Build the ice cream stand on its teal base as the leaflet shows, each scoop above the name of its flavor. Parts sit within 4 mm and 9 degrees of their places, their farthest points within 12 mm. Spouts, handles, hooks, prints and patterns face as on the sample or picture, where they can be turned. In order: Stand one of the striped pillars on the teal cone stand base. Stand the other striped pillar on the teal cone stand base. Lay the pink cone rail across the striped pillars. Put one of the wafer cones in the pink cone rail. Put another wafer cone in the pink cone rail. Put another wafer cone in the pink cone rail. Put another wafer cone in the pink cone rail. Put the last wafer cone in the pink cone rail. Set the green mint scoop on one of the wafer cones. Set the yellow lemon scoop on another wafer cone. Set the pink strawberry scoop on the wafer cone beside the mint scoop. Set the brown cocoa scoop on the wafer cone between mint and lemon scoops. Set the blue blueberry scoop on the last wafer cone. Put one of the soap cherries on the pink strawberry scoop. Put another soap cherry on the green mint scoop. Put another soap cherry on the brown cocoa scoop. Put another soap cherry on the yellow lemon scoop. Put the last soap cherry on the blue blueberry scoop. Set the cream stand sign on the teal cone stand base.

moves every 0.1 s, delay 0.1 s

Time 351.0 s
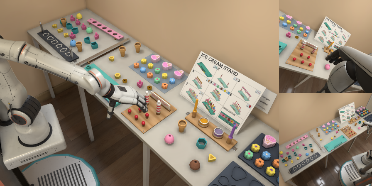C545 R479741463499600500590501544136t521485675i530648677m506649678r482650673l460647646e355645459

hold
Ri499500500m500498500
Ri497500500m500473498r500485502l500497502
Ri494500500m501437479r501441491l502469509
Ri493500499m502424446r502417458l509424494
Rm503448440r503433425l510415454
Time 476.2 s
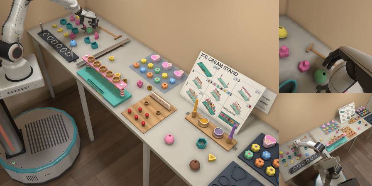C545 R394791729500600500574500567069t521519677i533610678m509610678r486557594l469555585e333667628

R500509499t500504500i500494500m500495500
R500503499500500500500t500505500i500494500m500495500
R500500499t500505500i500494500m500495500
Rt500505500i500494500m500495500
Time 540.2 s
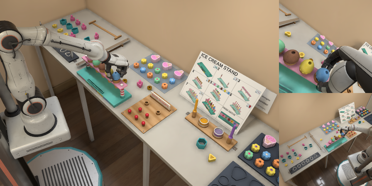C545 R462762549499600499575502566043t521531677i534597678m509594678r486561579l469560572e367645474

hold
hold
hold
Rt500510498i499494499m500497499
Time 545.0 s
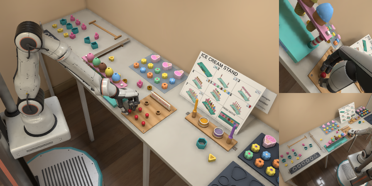C545 R481791509522596483562500578021t522544677i534586678m509589678r486557594l469556584e388648477

Rt500505500i499493500m500495500
Rt500500499i499499499m500495500
Rt500500499m500495500
Rt500503499i500497499m500500499
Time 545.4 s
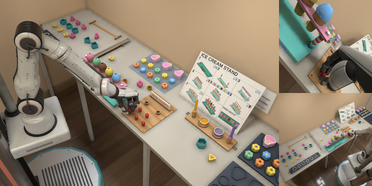C545 R481791509522596483562499578014t521547677i534582679m509582678r486557594l469556584e388647477

Rt500508499i500494499m500500499r500500499l501500499
Rr500500496l501500497
Rm500498500l501501496
Rt502506499r500500496
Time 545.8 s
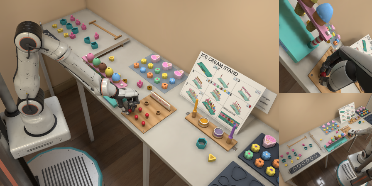C545 R481791509522596483562499578013t520548677i535581679m509582678r486557592l470556583e388647477

Rm500498499r500501497l500501497
hold
Rr499501498
R500498500
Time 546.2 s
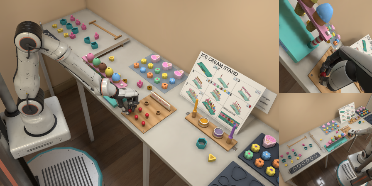C545 R481791509522596483562499578013t521547677i535581679m509582678r486558588l470557579e388647477

R500491500
R499482500t501507498r500501498l501500499
R499475501
R499473501
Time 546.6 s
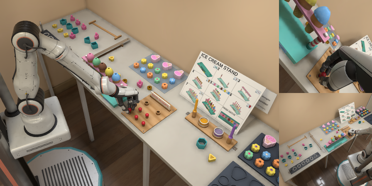C545 R481787509522596483562499578013t521547677i535581679m509582678r486558586l469557578e384647476

R499471501t502507498i498494498l500500499
R498470502r500500499
R497469504
R496468505r500501499
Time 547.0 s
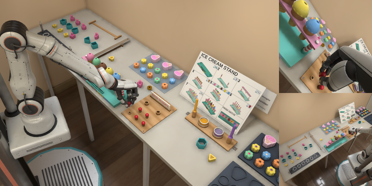C545 R481775510522596483562499578012t521548677i534581679m509582678r486559585l469557577e373645474

R493465508
R490460512500501500500
R486458518500501499500
R481461525500501499500
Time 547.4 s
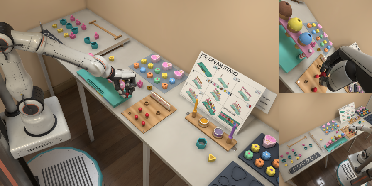C545 R478759514522596483562499578012t521548677i534581679m509582678r486559584l469557577e360645471

R477469531500502500500
R475479535500502500500
R473487538500502499500
R471494539500502499500
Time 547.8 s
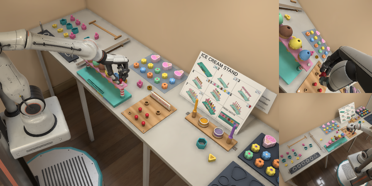C545 R468745526524595482564498576012t521548677i534581679m509582678r486559584l469557577e350647464

R471498539501502499500
R471500540501502499500
R469501542501502499500
R468501543501502499500
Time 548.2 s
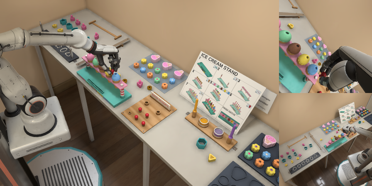C545 R456743543526595481567497574012t521548677i534581679m509582678r486559584l469557577e352647459

R469500542501502499500
R469500543500502500500
R469500543500502500500
R469501542501502499500
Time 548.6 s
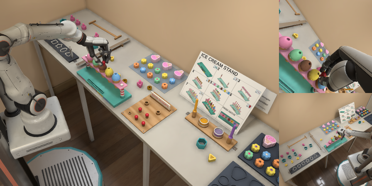C545 R442743563528594480569495572012t521548677i534581679m509582678r486559584l469557577e361645462

R469500542501502499500
R469501541500502499500
R470502541500502499500
R471503540501502499500
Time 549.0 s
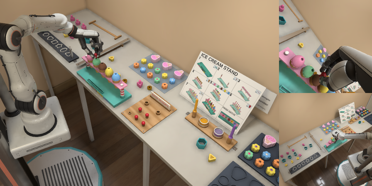C545 R428743582530593479572493569012t521548677i534581679m509582678r486559584l469557577e367645476

R473503536
R480505526500501500500
R488506515500501500500
R495504506
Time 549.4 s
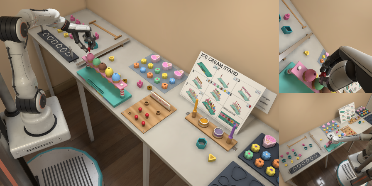C545 R416745597531592478574491567012t521548677i534581679m509582678r486559584l469557577e367647491

hold
hold
hold
hold
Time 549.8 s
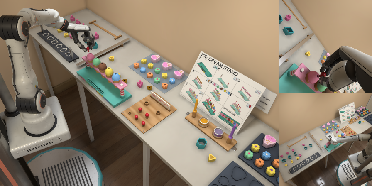C545 R415746599531592478574491567012t521548677i534581679m509582678r486559584l469557577e367647493

hold
R501499498
hold
hold
hold
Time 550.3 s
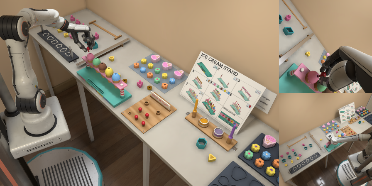C545 R415746599531593478574491567012t521548677i534581679m509582678r486559584l469557577e367647492

R503502498503500501500
R505504497506500503500
R505504497
R502503498
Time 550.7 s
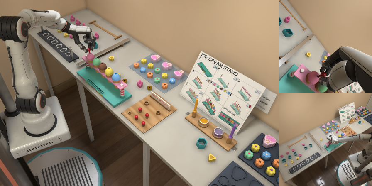C545 R416748599528594482574490566012t521548677i534581679m509582678r486559584l469557577e368647490

R500504499
R500506499
R500508499
R500508499
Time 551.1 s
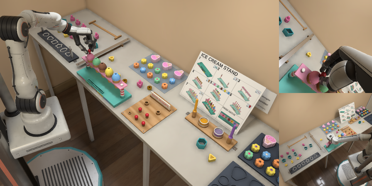C545 R416750599528594483574490566012t521548677i534581679m509582678r486559584l469557577e368647491

hold
R500501499
hold
hold
Rt502506499i499496499
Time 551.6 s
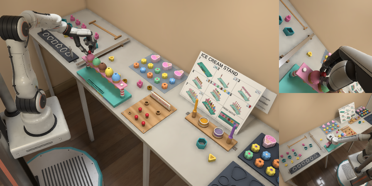C545 R416752599528594483574490566012t521548677i534581679m509582678r486559584l469557577e368647492

Rt501502500i500499500m500499500
R500499499t500499500i500501500m500501500
Rt500499500i500501500m500502500
Rt500498500i500502500m500502500
Rt500498500i500502500m500503500
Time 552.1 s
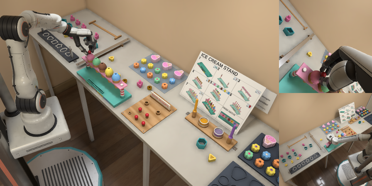C545 R416752599528594483574490566015t521546677i534583679m509583678r486559584l469557577e368647492

Rt500495500i500507500m500505500r500499501l500500501
Rt500491499i499512499m500511500r500499503l501498503
Rt500487499i499515499m500515500r500501505l501498504
Rt501488499i500513499m500513500r500501505l501498504
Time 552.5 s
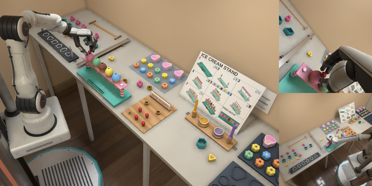C545 R416752599528594483574490566028t521541677i534590679m509590678r486559586l469557578e368647492

Rt501493500i500508500r500500503l500500502
Rr499499502l500500503
Rr499499502
Rr500499502l501500502
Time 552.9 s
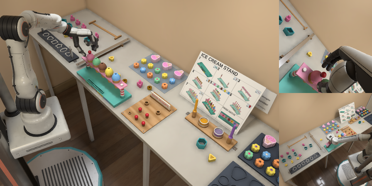C545 R416752599528594483574490566052t522529676i534603678m509603678r486559591l469555583e368647492

R500498499r500499502
R500491498
R501483498r500499501l500500501
R502475496
R506471492500499500500
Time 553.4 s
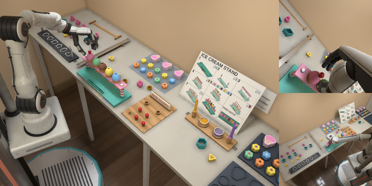C545 R416749599529594483574490566052t522529677i534603678m509603678r486557593l470555584e368646490

R517474481500498501500
R527481469500497501500
R532491463500496501500
R534499461499496501500
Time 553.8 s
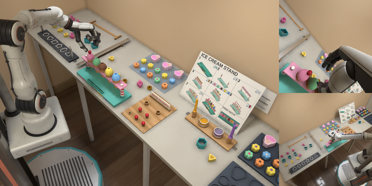C545 R423738591528595484572491569052t522529677i534603678m509603678r486557594l469555585e367645479

R535505461499496501500
R534507461499496501500
R534508461499496500500
R534508461500496500500
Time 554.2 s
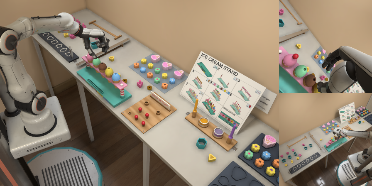C545 R439740574527595484567493574052t522529677i534603678m509603678r486557594l469555585e364645467

R534508460500496500500
R534508460499496500500
R533508462499497500500
R532508464499497501500
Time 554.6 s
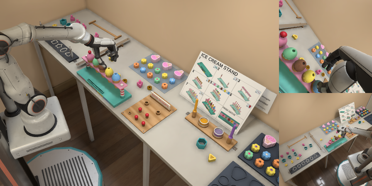C545 R453744557526595486562495578052t522529677i534603678m509603678r486557594l469555585e358646463

R530507466499497501500
R528507468499497500500
R527507469499497500500
R527507469499496500500
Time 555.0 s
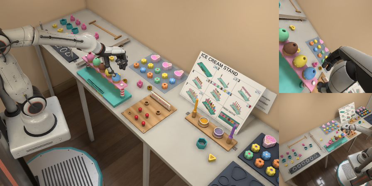C545 R467748543525596486558496581052t522529677i534603678m509603678r486557594l469555585e358645467

R527508469499496500500
R528512467498497500500
R530517465498497500500
R530523465499496500500
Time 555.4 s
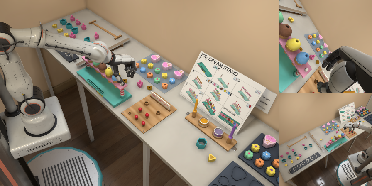C545 R479752530524596487554498584052t522529677i534603678m509603678r486557594l469555585e364645472

R527529468499496500500
R521535475499497500500
R515540483499498500500
R508535490
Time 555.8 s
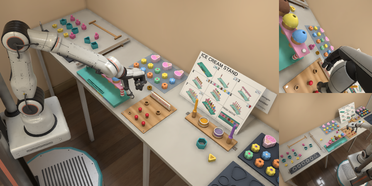C545 R491765516524596488549499587052t522529677i534603678m509603678r486557594l469555585e379646475

R502525495
R499512499
hold
R499500500
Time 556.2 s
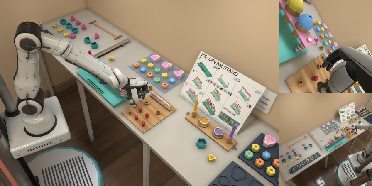C545 R494776513524596487548499588052t522529677i534603678m509603678r486557594l469555585e388648476

hold
R499500500t500501500i500499500m500499500
R501503499t500505500i500495500m500495500
R504509498
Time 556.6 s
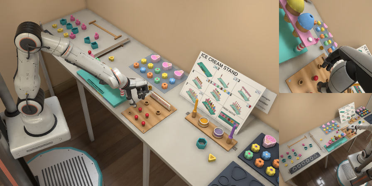C545 R494777514524596487548499588051t522530677i534602678m509602678r486557594l469555585e388648476

R506516497499500500500t500504500i500495500m500495500
R506521497t499504500i500495500m500495500
R504522498i500495500m500495500
R501520499t500504500i500495500m500495500
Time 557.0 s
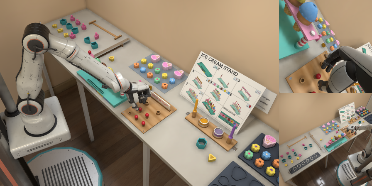C545 R496785513524596486548501588038t521536677i534595678m509595678r486557594l469555585e395650477

R499515499t500504500i500495500m500495500
R499511500t500504500i500495500m500495500
R499505500t500505500i500495500m500495500
R499501500t500505500i500495500m500495500
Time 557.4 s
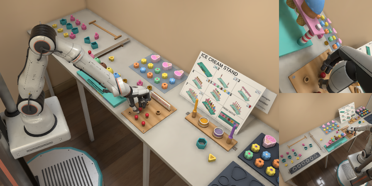C545 R496791513524596486548500588027t521541677i534589678m509588678r486557594l469555585e400652478

Rt500505500i500494500m500495500
Rt500505500i500494500m500495500
Rt500505500i500494500m500495500
Rt499500500i500499500m500495500
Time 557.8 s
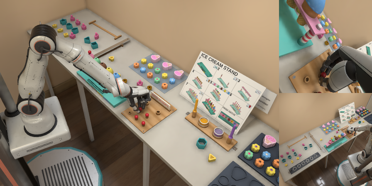C545 R496791513524596486548500588014t521546677i534582679m509582678r486557594l469555585e400652478

Rt500503499i500498499m500499499
Rt501507498i499497499m499499499r500501497l501501497
Rt501506498i499498499m500500499r500500496l501501496
Ri499497499m500498499r500500496
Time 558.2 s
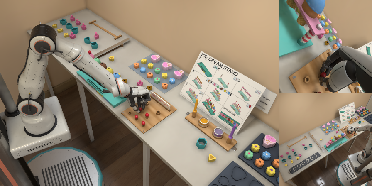C545 R496791513524596486548500588013t521547677i534581678m509581678r486558592l470556583e400652478

Rr500500496l500501497
Rt500505499r500501497l500501497
Rr500501497
hold
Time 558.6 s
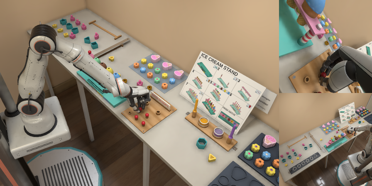C545 R496791513524596486548500588013t521547676i534581678m509581678r486558587l469557579e400652478

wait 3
R499499500
hold
Rt501505499l501500499
Rr500501499
hold
R499497500t501506499
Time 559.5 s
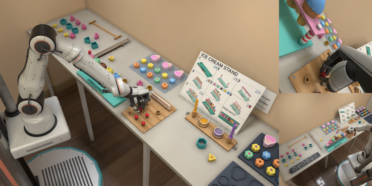C545 R496791513524596486548500588013t521547677i534581678m509581678r486558586l470557577e400652478

R499489500
R499477500r500500499
R498464501i500496499m500497499l500501499
R497455502
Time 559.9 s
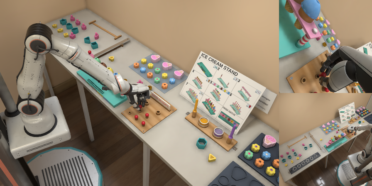C545 R496782513525596487548500588013t521547677i534581678m509581678r486559585l470557577e394649477

R495449505500501500500r499501499
R492448508
R488448512500502500500
R483452517501502500500
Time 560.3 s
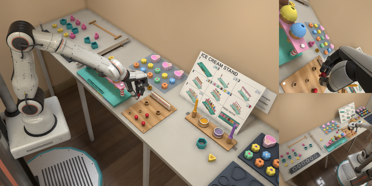C545 R493762516525596486549500587013t521547677i534581678m509581678r486559584l469558576e381646476

R478457524501503499500
R473465529500504499500
R470475533500504499500
R469484534501504499500
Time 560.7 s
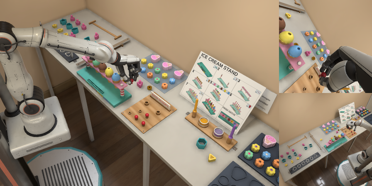C545 R483745527526595485554498584013t521547677i534581678m509581678r486559584l469558576e365645472

R469491533501505499500
R470496531501504499500
R472497530501504499500
R471498530501504499500
